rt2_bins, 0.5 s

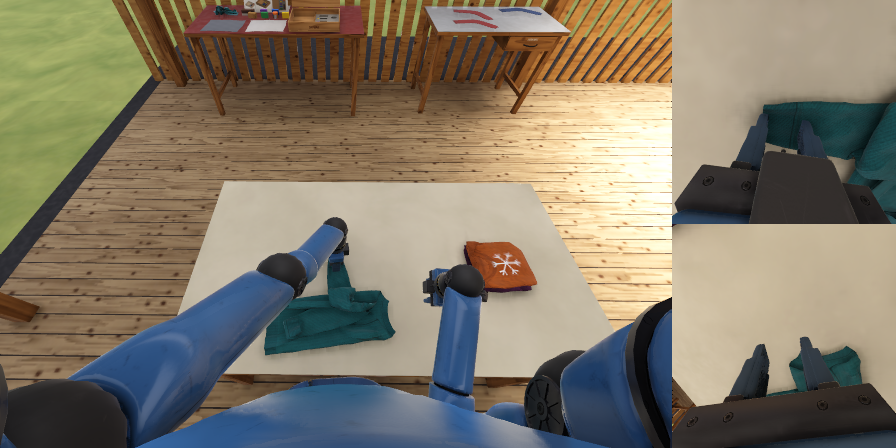R 387 -298 143, 26 1 -96, -96 13 -26, 40. L 563 -26 16, 0 0 -100, -100 -4 0, 39. Base. Head -3 54. Camera 104 -4 912, 58 -3 -81, -5 -100 0

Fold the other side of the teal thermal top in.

0 128 128 128 128 128 128 146 122 128 128 128 128 128 202 128 128 128 128 128
